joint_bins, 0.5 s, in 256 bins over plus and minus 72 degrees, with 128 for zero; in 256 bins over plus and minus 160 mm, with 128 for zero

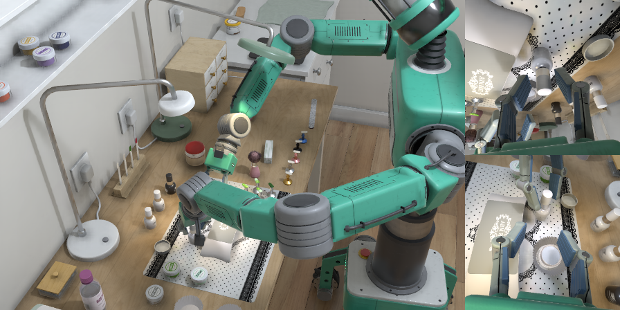R joints 95 -2 60 72 -39 -10 141, 572 197 83, 20 80 -57, 97 -25 0, 45. L joints 105 46 56 92 109 46 158, 591 285 59, 20 -33 -92, 84 54 -1, 35. Torso joints 235. Base. Camera 261 1226 1121, 17 -75 -64, -98 -20 -4

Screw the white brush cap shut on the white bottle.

128 128 128 128 128 128 128 99 132 106 121 111 131 158 134 78 128 128 128 128
